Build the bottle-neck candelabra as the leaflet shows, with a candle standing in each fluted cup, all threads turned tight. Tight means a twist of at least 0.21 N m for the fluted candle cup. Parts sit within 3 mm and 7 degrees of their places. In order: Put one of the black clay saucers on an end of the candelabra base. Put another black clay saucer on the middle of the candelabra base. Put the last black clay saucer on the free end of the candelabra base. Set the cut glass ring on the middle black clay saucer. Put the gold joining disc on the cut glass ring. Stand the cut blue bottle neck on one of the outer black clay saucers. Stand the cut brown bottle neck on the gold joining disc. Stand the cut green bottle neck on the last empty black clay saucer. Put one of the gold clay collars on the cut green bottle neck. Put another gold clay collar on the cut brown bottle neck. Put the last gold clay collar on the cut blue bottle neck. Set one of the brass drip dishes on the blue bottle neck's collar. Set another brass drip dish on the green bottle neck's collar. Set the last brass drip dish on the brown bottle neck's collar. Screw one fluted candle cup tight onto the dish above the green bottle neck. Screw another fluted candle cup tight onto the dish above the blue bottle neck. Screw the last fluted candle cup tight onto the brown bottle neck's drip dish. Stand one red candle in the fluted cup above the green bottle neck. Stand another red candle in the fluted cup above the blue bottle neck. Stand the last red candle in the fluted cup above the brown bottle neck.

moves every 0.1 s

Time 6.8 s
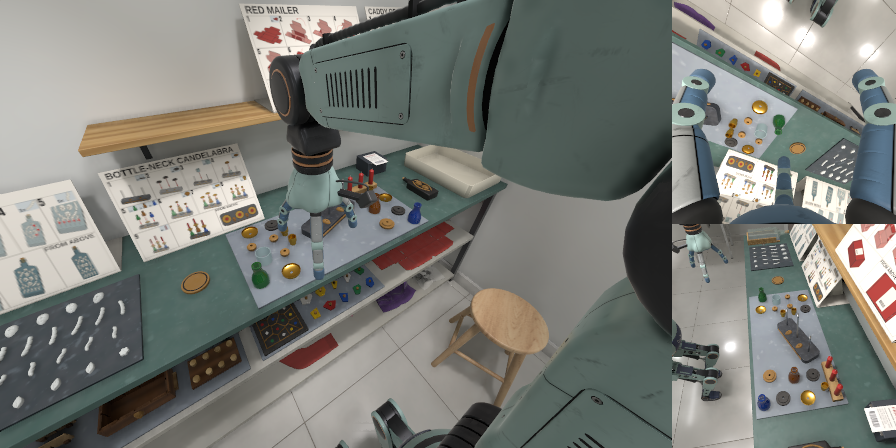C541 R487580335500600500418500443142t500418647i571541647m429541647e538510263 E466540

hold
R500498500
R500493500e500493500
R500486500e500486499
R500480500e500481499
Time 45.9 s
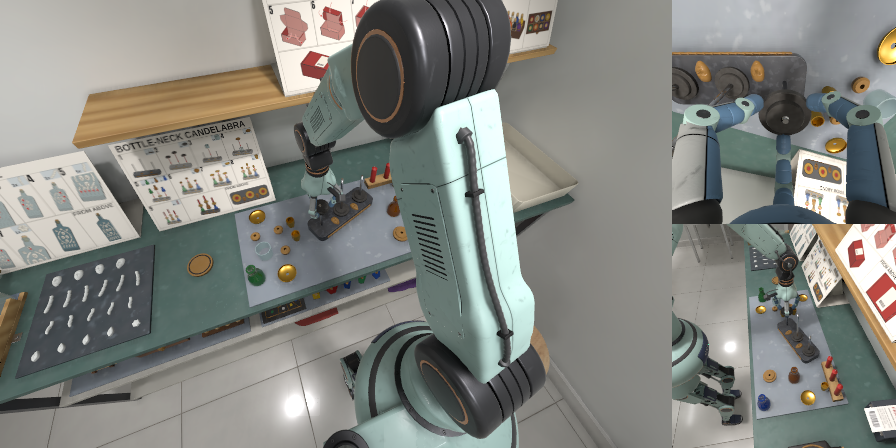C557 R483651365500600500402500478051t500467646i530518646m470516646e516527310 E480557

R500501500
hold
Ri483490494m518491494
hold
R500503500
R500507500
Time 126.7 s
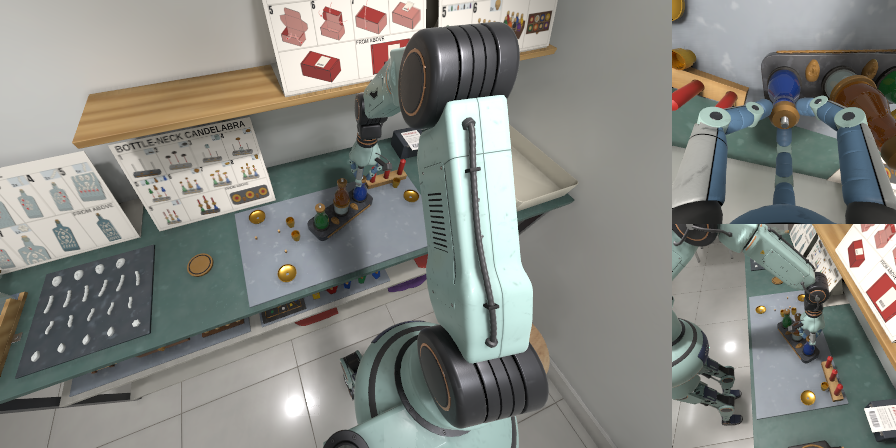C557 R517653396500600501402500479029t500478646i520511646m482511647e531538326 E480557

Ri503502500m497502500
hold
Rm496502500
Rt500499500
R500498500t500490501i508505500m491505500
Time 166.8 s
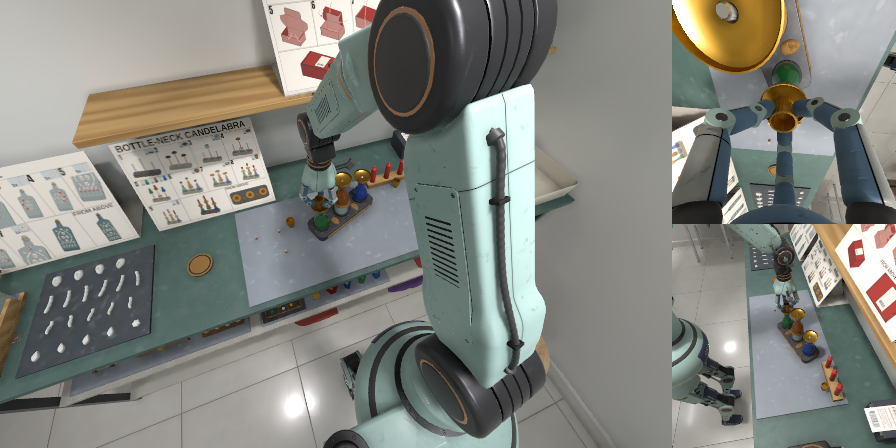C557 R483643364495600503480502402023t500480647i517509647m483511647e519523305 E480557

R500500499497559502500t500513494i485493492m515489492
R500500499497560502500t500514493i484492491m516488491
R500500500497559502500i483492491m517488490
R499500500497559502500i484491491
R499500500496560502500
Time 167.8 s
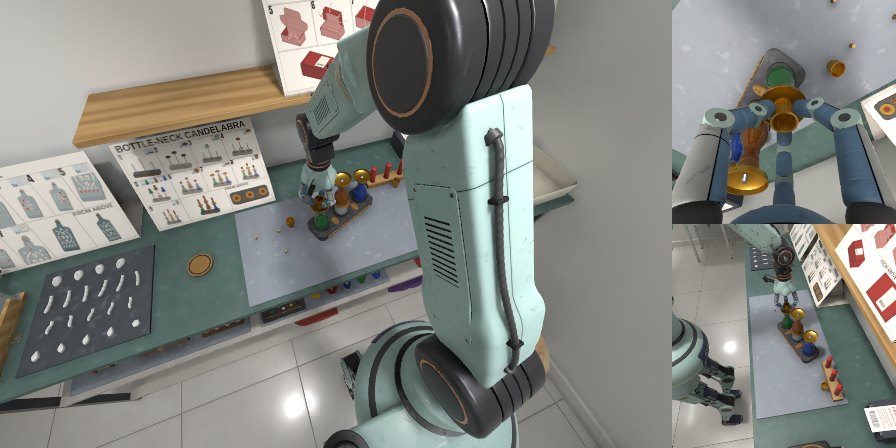C557 R483644364496600503436495577023t500481646i517509646m483510647e519523305 E480557

R500500501497559502500
R500500501497559502500
R500500501497559502500
R500500501498560502500
R500500500498560502500t500514494i483492491m515488491
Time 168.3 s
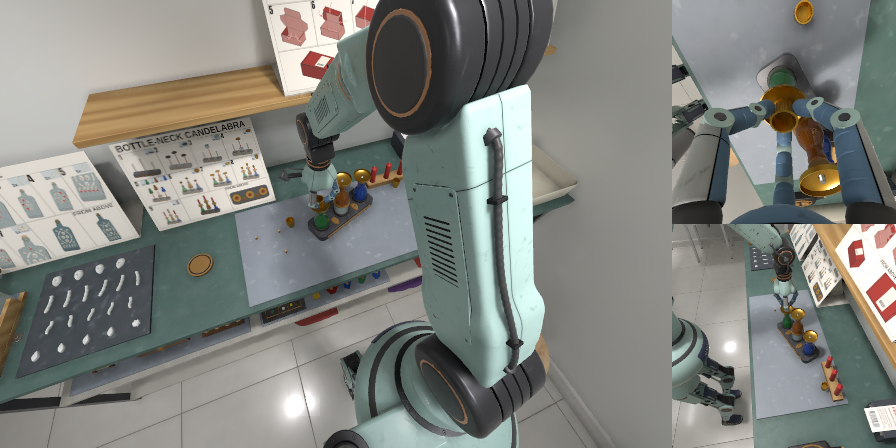C557 R483644365496600503542499591023t500480647i517509647m483510646e519523305 E480557

R500500500497559502500
R500500501497559502500
R500500500498560502500
R501500500498559502500
R501500500497558502500
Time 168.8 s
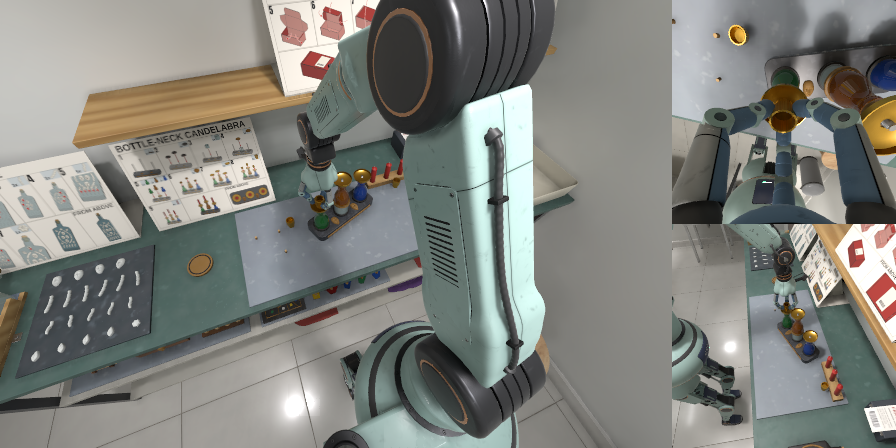C557 R483644365495600503600505502023t500480647i517509646m483509646e519523305 E480557

R500500500497559502500
R500500500497560502500
R500500500498556501500t500511496i487494494m512491494
R500500500499535501500t500504498i496498498m504497498
R500500500500508500500t500499500i501500500m499500500
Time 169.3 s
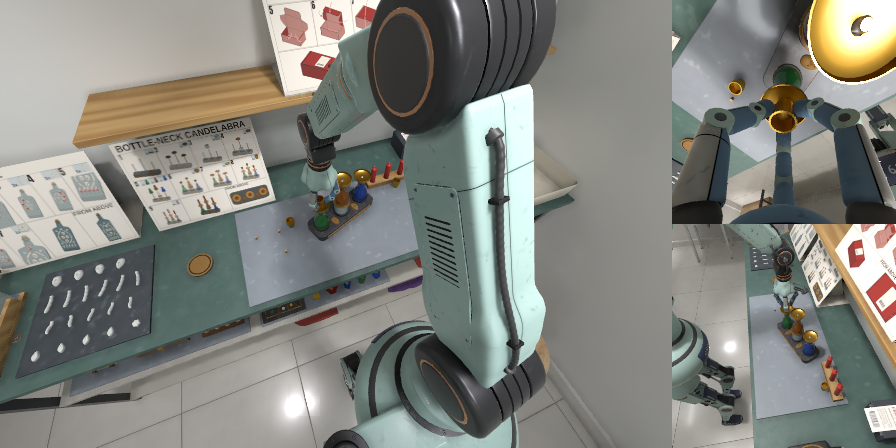C557 R483644365495600503566506425024t500479647i517510646m482510647e519523305 E480557

R500500500501478499500t500497500i503501500m498501500
R499500500502453499500t500495500i504502500m496502500
R500500500503443499500
R500500500503441498500i502501500
R500500500503440498500i502501500
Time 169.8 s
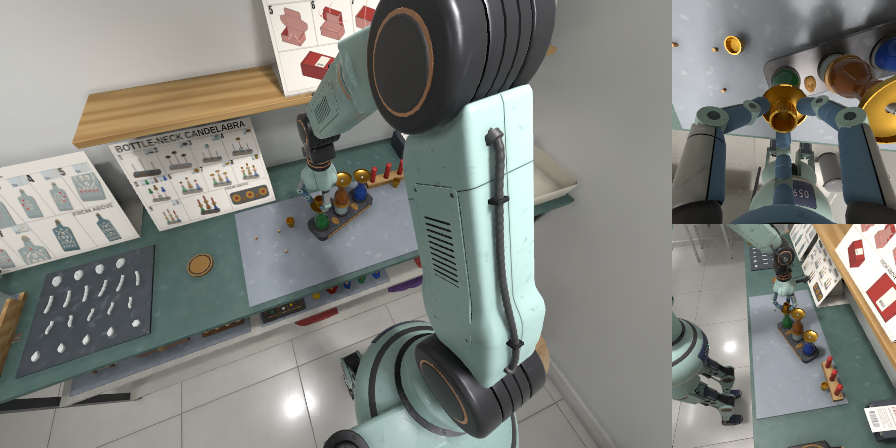C557 R483644365495600503600504506034t500474647i521512647m478512647e519523305 E480557

R500500500503440498500i501501500m500501500
R500500500503441498500
R500500500503441499500
R500500500502441499500
R500500500503441498500
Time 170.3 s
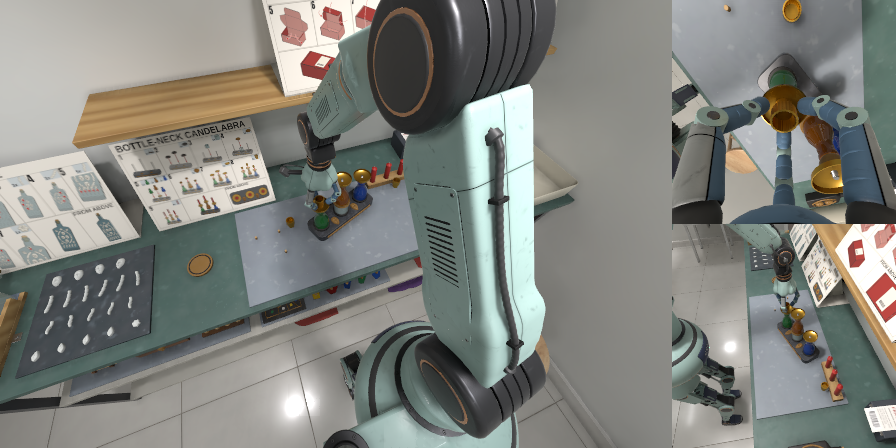C557 R483644365495600503538499593035t500474647i522512647m478513647e519523305 E480557

R500500500503440498500
R500500500503441498500
R500500500503441498500
R500500500503441498500
R500500500503441498500
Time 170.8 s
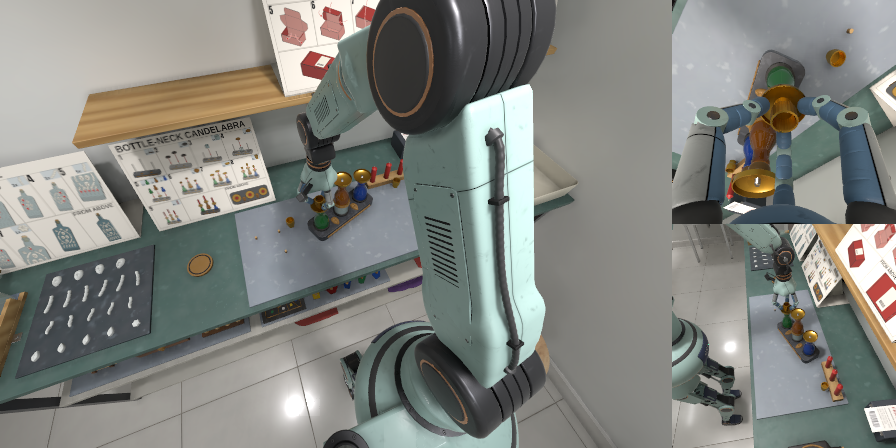C557 R483644365495600503433495574035t500474647i522512647m478513647e519523305 E480557

R500500500502441498500
R500500500502441498500
R500500500503441499500
R500500500503440499500
R500500500503441498500
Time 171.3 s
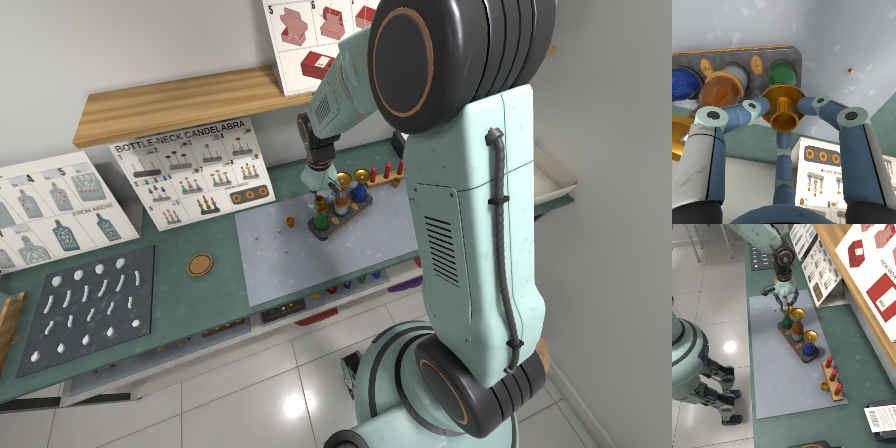C557 R483644365495600502404496472035t500474647i522512647m478513647e519523305 E480557

R500500500503441498500
R500500500503441498500
R500500500503440499500
R500500500503440499500
R500500500503442498500
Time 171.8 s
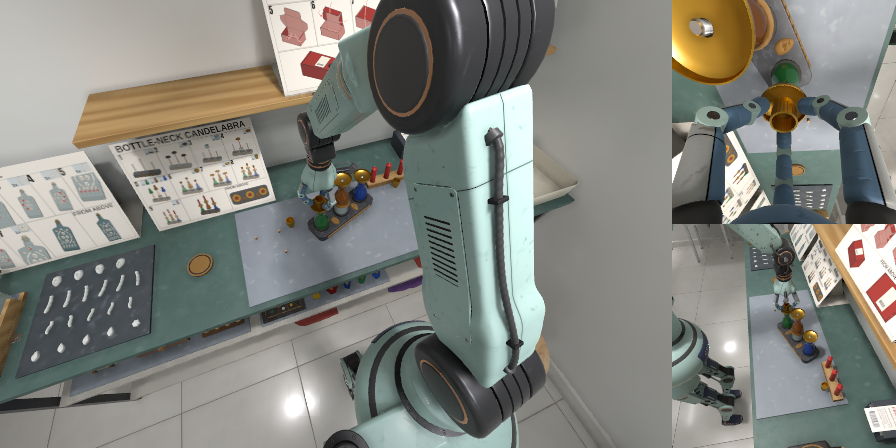C557 R483644365495600502484502401035t500474647i522512647m478513647e519523305 E480557

R500500500503445498500t500506500i496498500m505497500
R500500500502465499500
Rt500506500i496498500m505497500
R500500500500498500500t500506500i496497500m505497500
Rt500502499i499499500m502499499
Rt500507497i493496497m508496496
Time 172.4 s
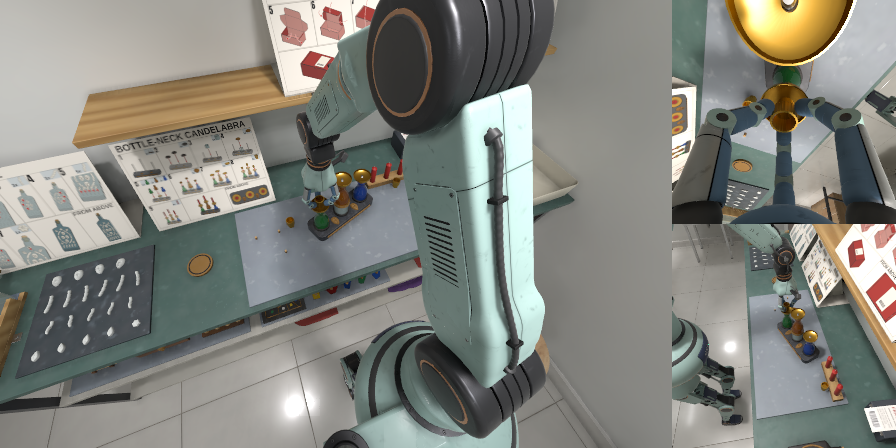C557 R483644365496600502526504403026t500480648i518511647m482510648e519523305 E480557

Rt500511494i487493493m514492492
R500500500500504500500i488493494m513493493
R500500500499525501500
R501500500498547502500t500510496
R501499500497557502500i487494494m512491494
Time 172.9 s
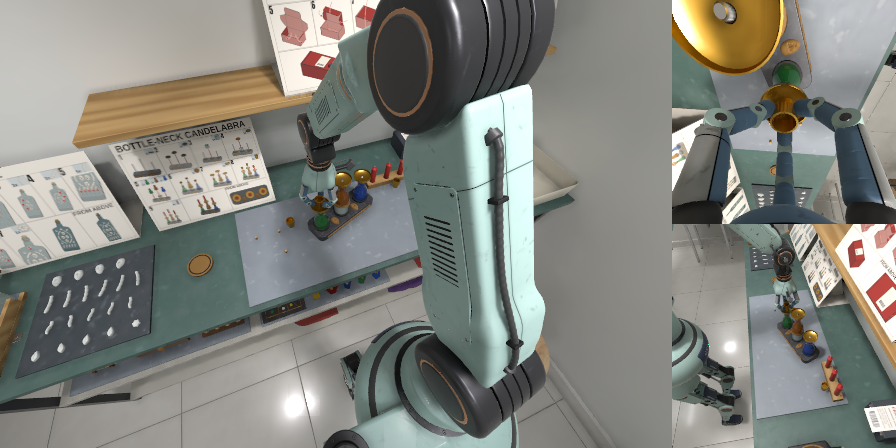C557 R483644365495600503478502402024t500481647i518510646m483511647e519523305 E480557

R501499500497559501500t500512495i486493493m514490493
R501500500497559501500t500513494i484492492m516489491
R500500499497559502500t500513494i484491491m517489490
R500500499497559502500
R500500500497560502500
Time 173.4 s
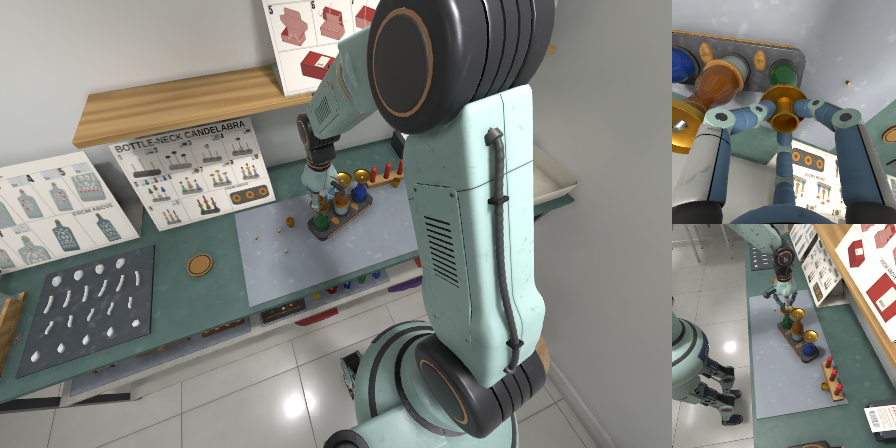C557 R483644364495600503403496477023t500481646i517510646m483511647e519523305 E480557

R500499500497559502500
R500499500497559502500
R500500500497559502500
R500500500497559502500
R500499500497559502500
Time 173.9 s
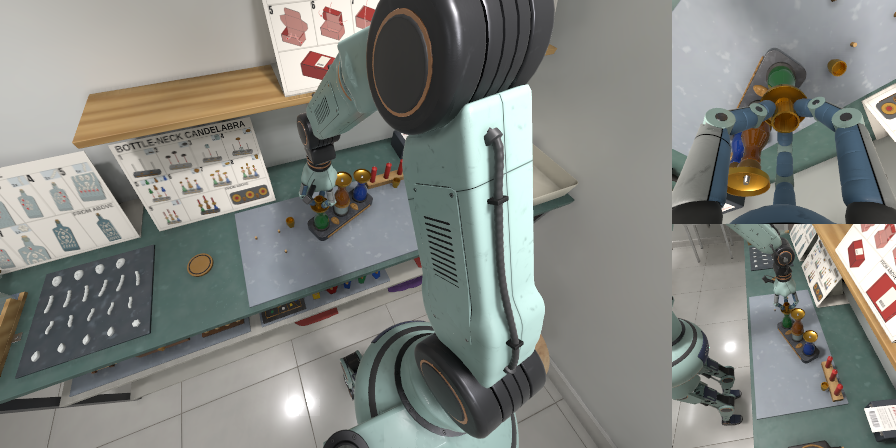C557 R483644364496600503437495578023t500482646i518510646m484511646e519523305 E480557

R500499500497558502500i482492490m515488491
R500500500497559502500
R500500500497559502500
R500499500498559502500
R500499500498559502500
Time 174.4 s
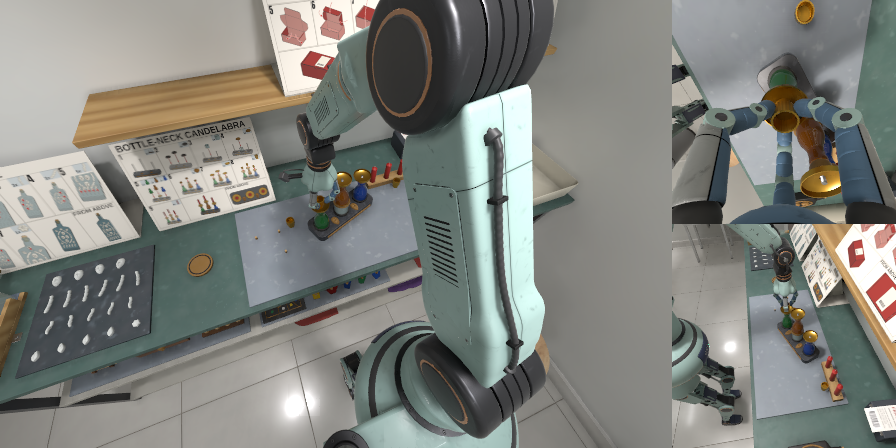C557 R483644364496600503542499591023t500481646i518510646m484510646e519523305 E480557

R500500500497559502500
R500500500497559502500
R500499500498559502500
R500499500498559502500
R500500500497559502500
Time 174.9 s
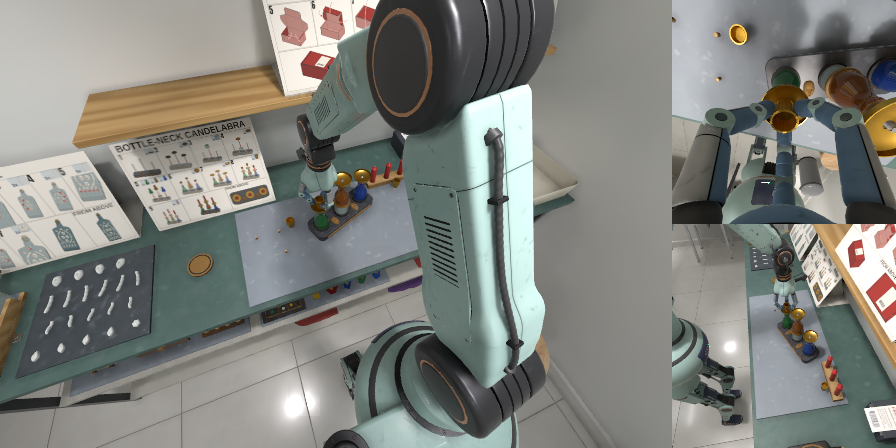C557 R483644364495600503600505502023t500481647i517510646m484510646e519523305 E480557

R500500500497560502500
R501499500497559502500
R500499500497555501500t500510496i487494494m511492494
R500500500498534501500t500504498i496498498m504497498
R500499500500509500500t500499500i501501500m499501500
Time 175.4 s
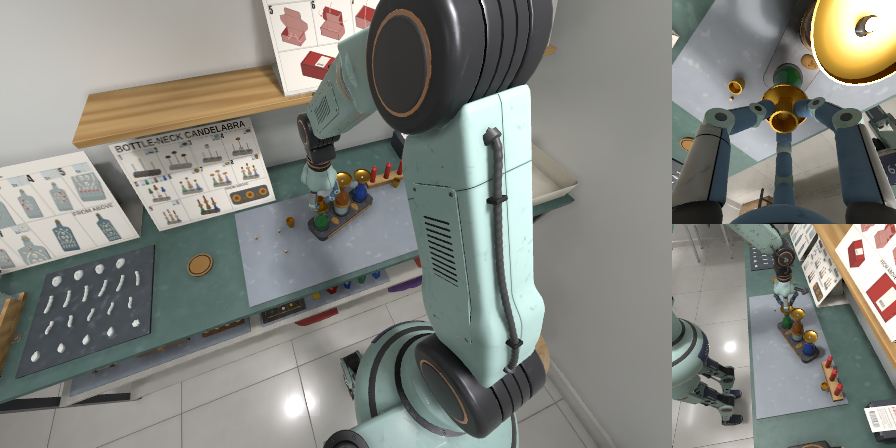C557 R483644364495600502566505425024t500480647i518510646m482510646e519523306 E480557

R501499500502478499500t500497500i503502500m498502500
R500500500503453499500t500496500i504502500m497502500
R500500499503442499500
R501500500503441498500t500497500i501500500
R500500500503441498500i500501500m499501500
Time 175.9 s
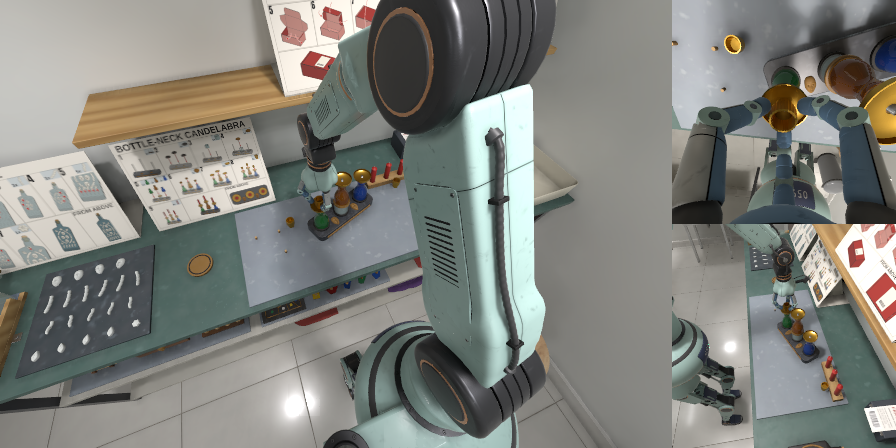C557 R483644364495600503600505506033t500475647i521512646m479512646e519523305 E480557

R500500500503441498500
R500500500503441498500i501501500m499500500
R500500500503441498500m499500500
R500500500502440498500
R500500500502441499500
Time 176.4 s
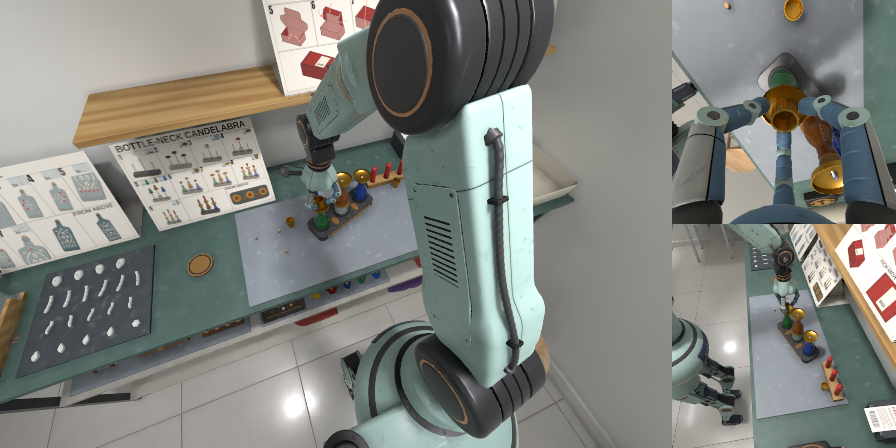C557 R483644364496600503537499593035t500474647i522513646m478513646e519523305 E480557

R500500500503441499500
R500500500503441498500
R500500500503441498500
R500500500503441498500
R500500500503441498500
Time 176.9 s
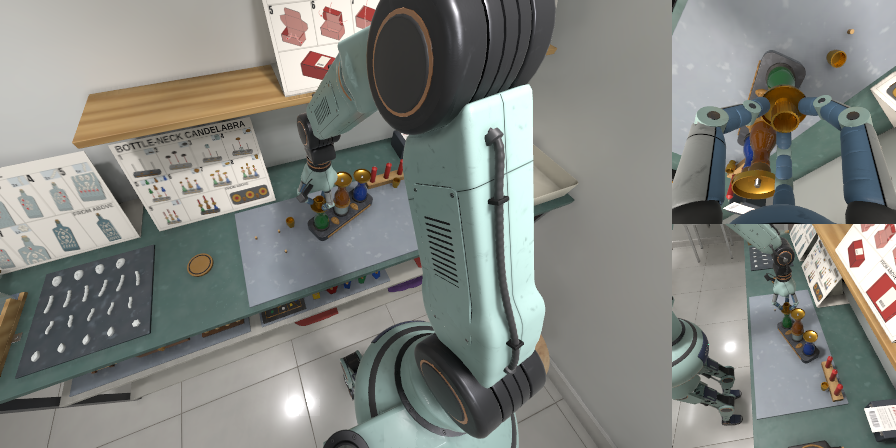C557 R483644364495600503433495574035t500474647i522513646m478513646e519523305 E480557

R500500500503441498500
R500500500503441499500
R500500500503441499500
R500500500503441498500
R500500500503441498500
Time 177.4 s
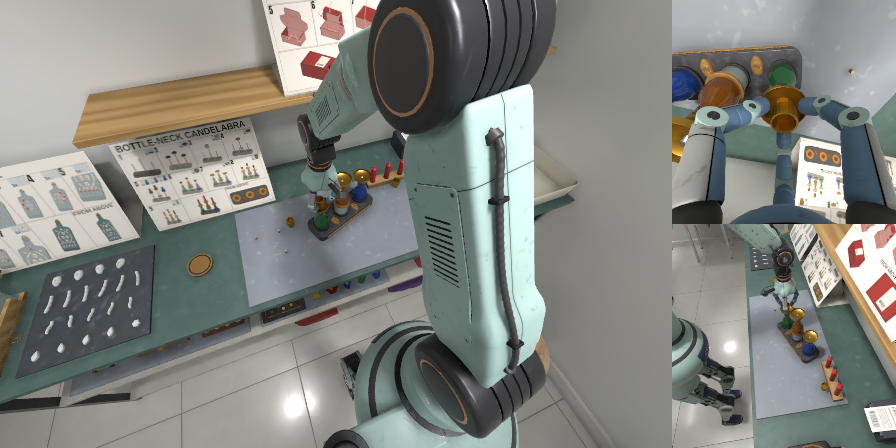C557 R483644364495600503404496472035t500474647i522513646m478513646e519523305 E480557

R500500500503440498500
R500500500503441498500
R500500500503441498500
R500500500503441498500
R500500500503442498500
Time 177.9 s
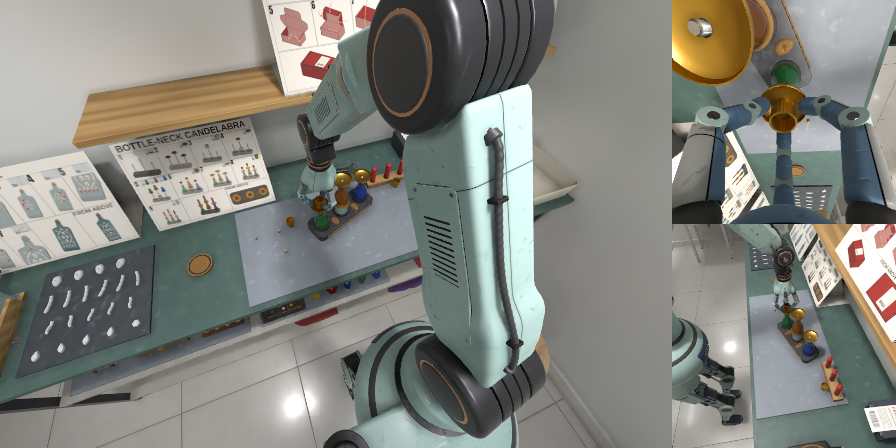C557 R483644364495600503484502401035t500474647i522513646m478513646e519523305 E480557

R500500500503445499500t500506499i497498500m504498500
R500500500502465499500
R500500500501487500500t500506500m504498500
Rt500499500i497498500m504497500
Rt500499500i497498501m500499500
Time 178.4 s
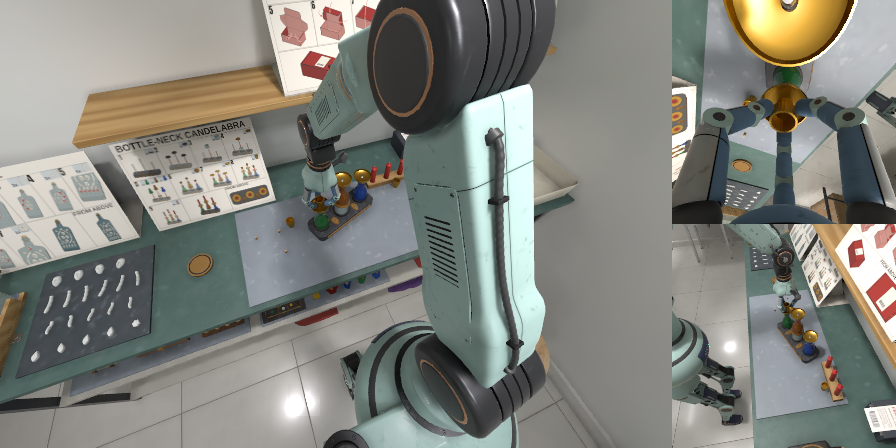C557 R483644364495600503526504404027t500478647i519511646m482510647e519523305 E480557

Ri497498501
Rt500501500i499500500m502499500
R500500500500504500500t500506498i494497497m508496497
R500500500498525500500t500510496i489494494m513493494
R500500500497547501500t500510496i489493494m513493494
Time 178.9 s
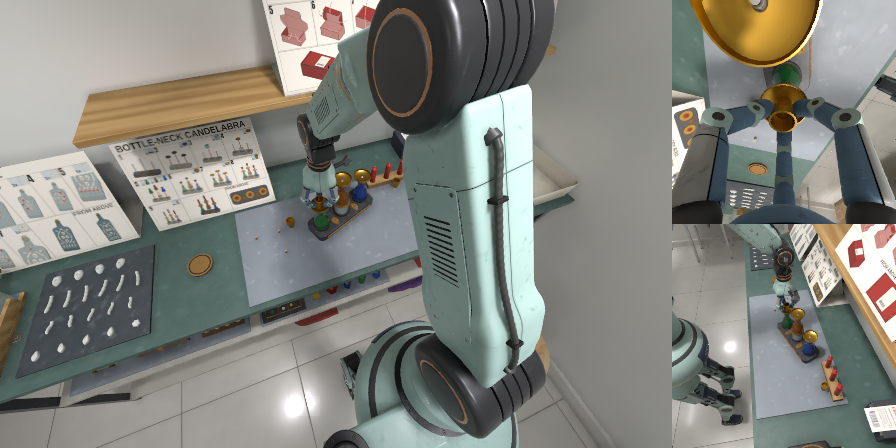C557 R483644364495600502500502400024t500479646i517510646m483510647e519523305 E480557

R500500500497557502500t500510496i488494494m513492493
R500500500497559502500t500511495i486493493m514490492
R500500500497560501500t500512495i485492492m515489491
R500500500497560501500i484492492m516489491
R500500500497559502500t500512495
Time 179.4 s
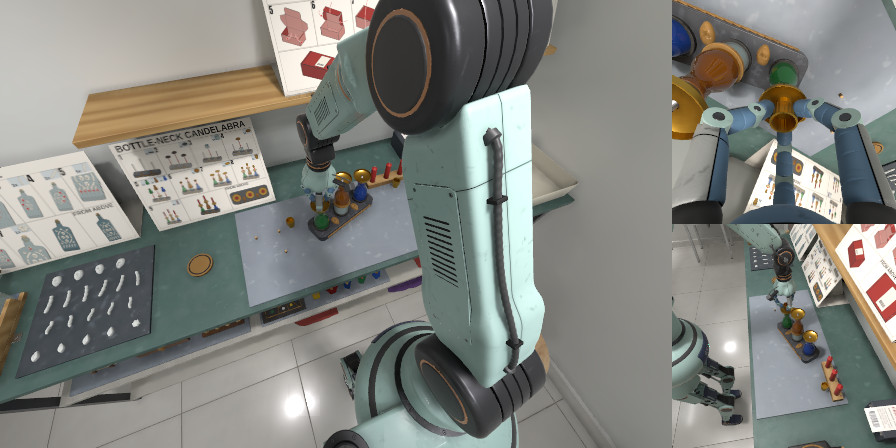C557 R483644364495600503410497456023t500480646i517510646m484510646e519523305 E480557

R500499500497559502500
R500499500497560502500
R500500500497559502500
R500500500497559502500
R500500500497559502500
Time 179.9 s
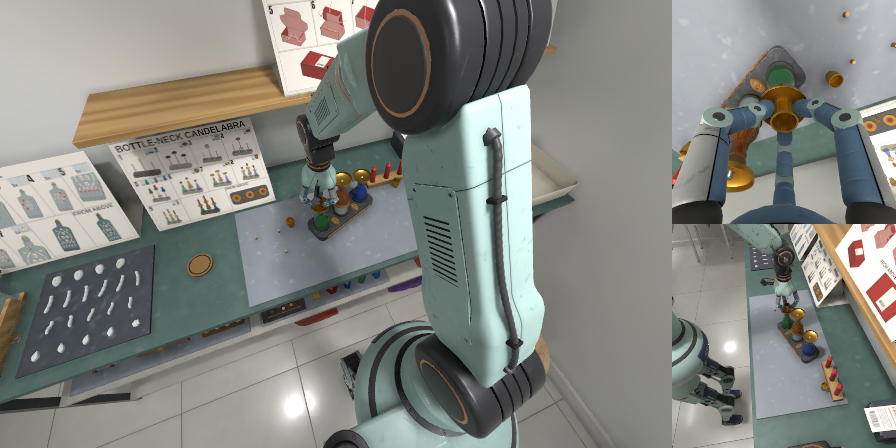C557 R483644365496600503421495562023t500480646i517510646m484510646e519523305 E480557

R500500500497559502500
R500500500497559502500
R500500500497559502500
R500500500497559502500
R500500500497559502500
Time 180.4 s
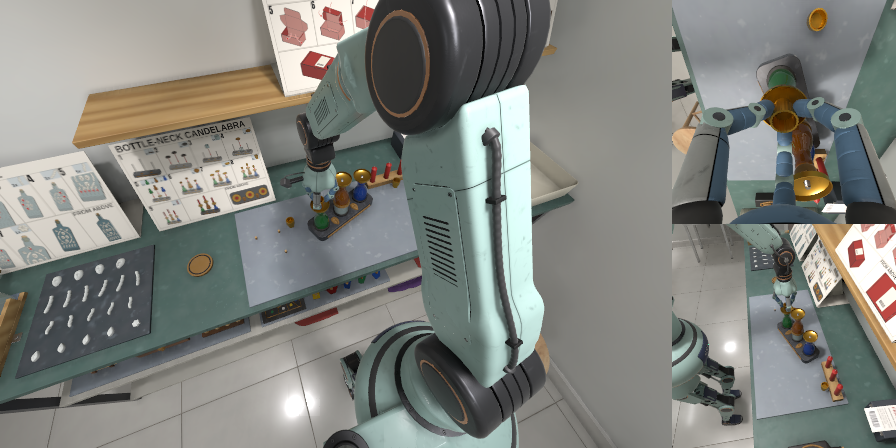C557 R483644365496600502521499598023t500480646i517510647m484510646e519523306 E480557

R500500501498560502500i484493491m515488491
R500500501498559502500
R500500500497559502500
R500500500497559502500
R500500500498560502500
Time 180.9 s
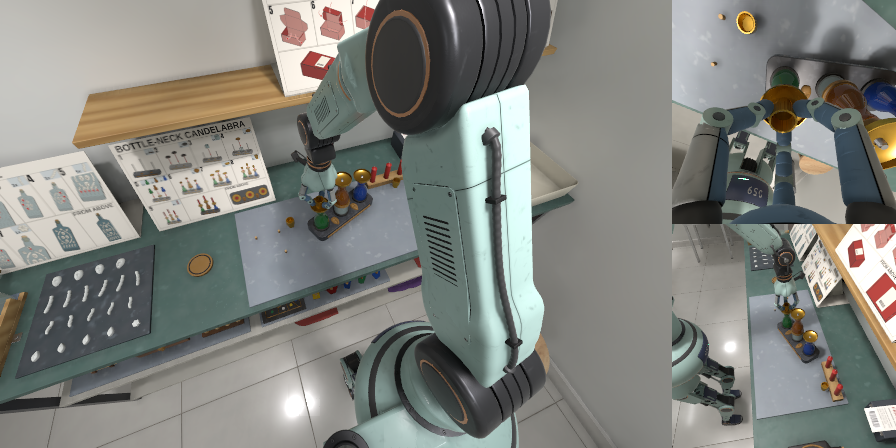C557 R483644365495600502597504523023t500480646i517510646m484509646e519523306 E480557

R500500500498559502500
R500500500497559502500
R500500500497559502500
R500500500497555501500t500510496i489495495m512492494
R500499500498535501500t500503499i496498499m504497499
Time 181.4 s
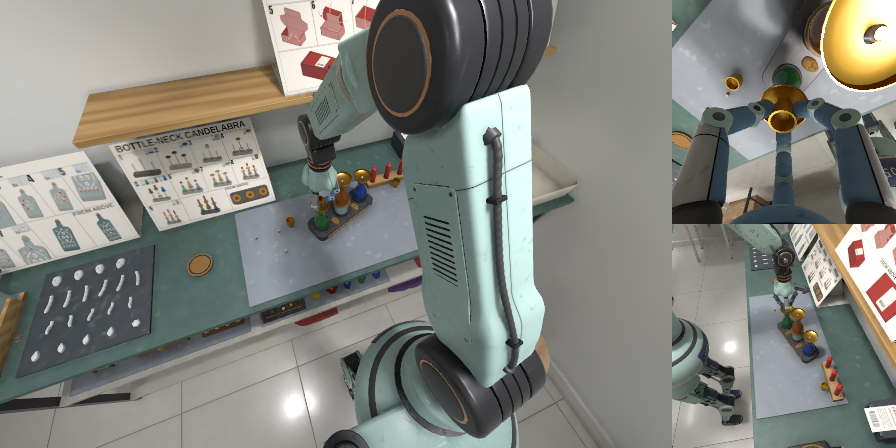C557 R483644364495600502569505427023t500479646i517510646m483509646e519523306 E480557

R500500500500509500500t500499500i501501500m499501500
R500500501502479499500t500497500i503501500m498501500
R499500501503455499500t500496500i503502500m497502500
R499500500503445499500
R500500500503443498500t500499500m499501499
